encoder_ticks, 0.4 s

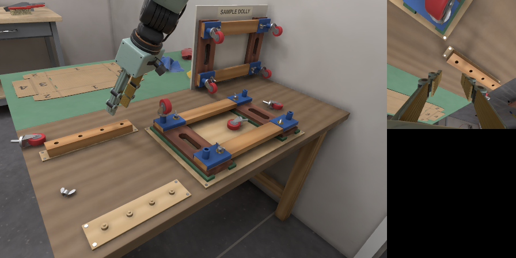R joints -3 58 79 36 24 -56, 1082 140 904, 37 26 -89, -48 87 5, 62. Torso joints 180. Base. Camera 358 417 1297, 64 -55 -54, -62 -78 7
2011,2704,2949,2455,2319,1416,62,180,0,0,2048

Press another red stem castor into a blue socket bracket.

1983,2761,2853,2627,2419,1131,69,180,0,0,2048
